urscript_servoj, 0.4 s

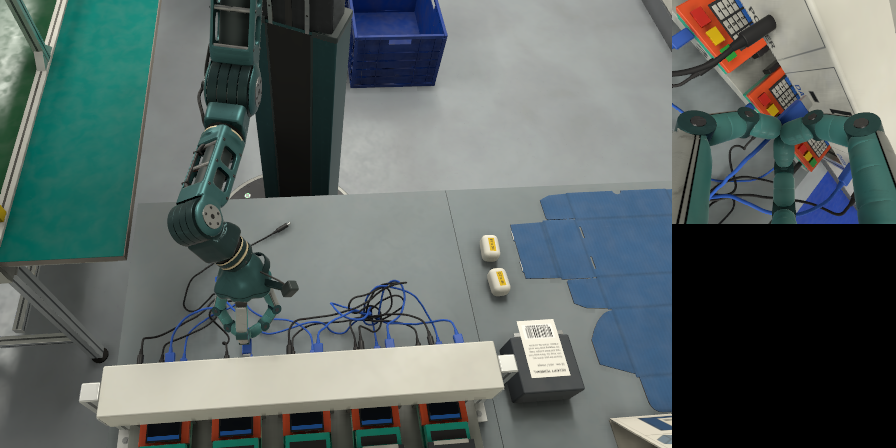R joints -13 29 65 35 -87 40, 606 205 176, 55 23 -80, 71 -64 30, 2, tips 0 -12 137, 5 3 134, -9 5 137. Torso joints 826. Base. Camera 868 428 1086, -50 -15 -85, -35 94 4
servoj([-0.2344, 0.5096, 1.1280, 0.6170, -1.5183, 0.6899])
rq_move(251)
set_thumb([0.000, -0.012, 0.137])
set_index([0.005, 0.003, 0.134])
set_middle([-0.009, 0.005, 0.137])
set_torso([0.826])
set_base([0.000, 0.000, 0.0000])

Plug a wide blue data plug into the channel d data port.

servoj([-0.2328, 0.5410, 1.0640, 0.6177, -1.4930, 0.6714])
rq_move(255)
set_thumb([0.000, -0.007, 0.134])
set_index([0.004, 0.002, 0.133])
set_middle([-0.003, 0.003, 0.133])
set_base([0.000, 0.000, 0.0003])
